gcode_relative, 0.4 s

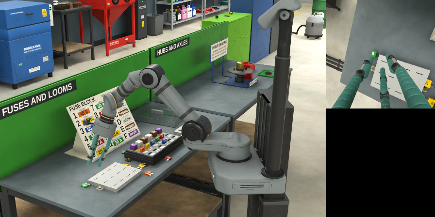R 667 -161 923, 33 13 -94, 40 -91 2, 45. Base. Camera 426 1730 1875, -4 -94 -35, -100 4 0

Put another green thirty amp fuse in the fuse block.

G91 G1 X34.7 Y35.3 Z-22.8 A-5.4 B12.7 C2.6 S45.1
